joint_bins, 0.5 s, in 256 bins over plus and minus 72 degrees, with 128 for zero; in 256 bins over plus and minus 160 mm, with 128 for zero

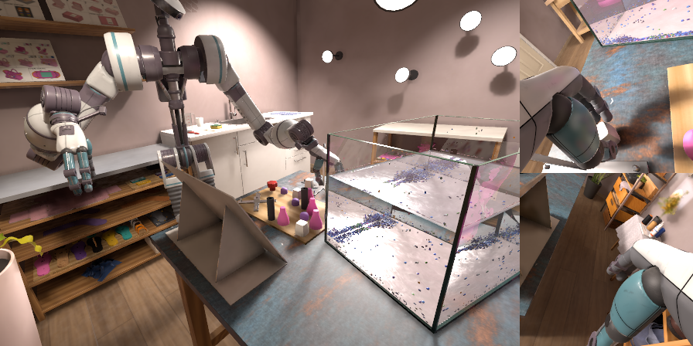R joints -2 44 14 140 38 -87 25, 448 -362 252, 0 0 -100, 100 0 0, 119, tips 21 -14 152, 30 130 154, 6 130 155. L joints 5 34 2 112 5 -81 54, 544 486 57, 0 0 -100, -71 -71 0, 37, tips 19 -30 152, 29 -81 153, 5 -94 156. Torso joints 553. Camera 1262 -199 470, -84 42 -34, 47 88 -7

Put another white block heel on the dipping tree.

128 128 128 128 128 128 128 255 128 128 128 128 128 128 128 128 128 133 117 117 143 110 100 143 118 129 131 128 128 127 129 128 128 128 128
